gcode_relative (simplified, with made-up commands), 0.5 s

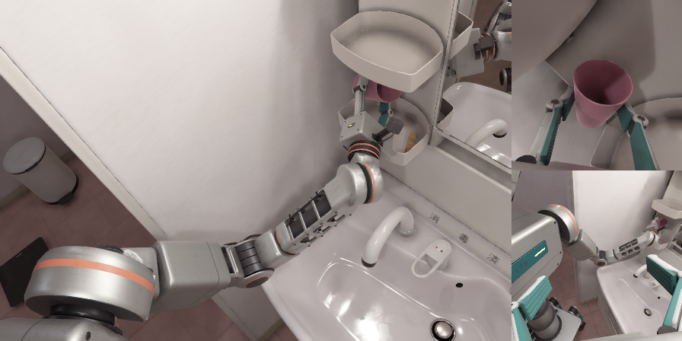R 378 -49 679, -31 86 -40, 86 44 26, 144. L 561 766 439, 19 98 -2, 60 -13 -79, 66. Camera 507 50 1157, -23 56 -79, 97 8 -22

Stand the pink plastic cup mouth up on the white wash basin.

T2 G91 G1 X-48.0 Y-57.0 Z2.9 A-7.0 B-5.2 C-2.8 S61.8
